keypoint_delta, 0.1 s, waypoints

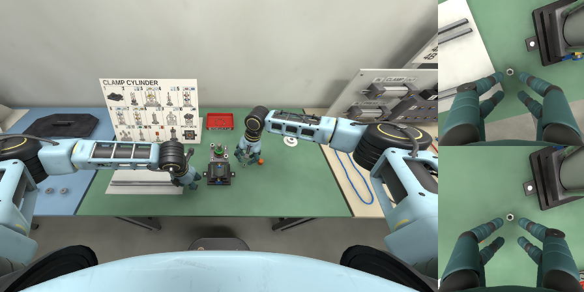R 120 570 343, -3 100 -8, -95 0 32, 23, tips 19 -19 131, 19 19 131, -19 19 131, -19 -19 131. L -122 569 232, 3 100 8, 95 0 -33, 22, tips 19 19 131, 19 -19 131, -19 -19 131, -19 19 131. Base. Head 0 54. Camera 621, 0 81 58, 100 0 0

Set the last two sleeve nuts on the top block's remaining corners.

R500505500497499501505499499t500501500i500498499m500498499r500502499 L499506499497499504505499500t500499500i500501500m500502499r500499499 B500500500 E500499
